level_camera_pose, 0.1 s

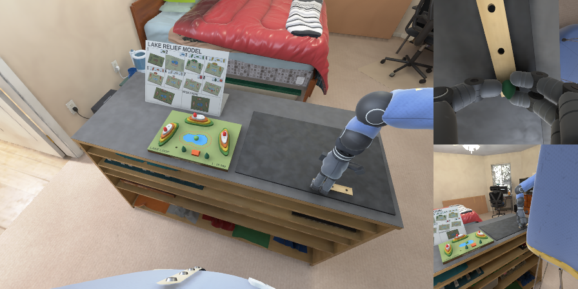R 390 704 379, -1 100 0, -55 0 -84, 9, tips 0 -16 158, 15 15 160, -15 16 160. Base. Camera 721, 0 78 63, 100 1 0
R597676345499600500445500416009t500500500i500500500m500500500 B500500500

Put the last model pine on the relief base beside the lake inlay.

R597673345499600500445500416007t500501500i500499499m500498499
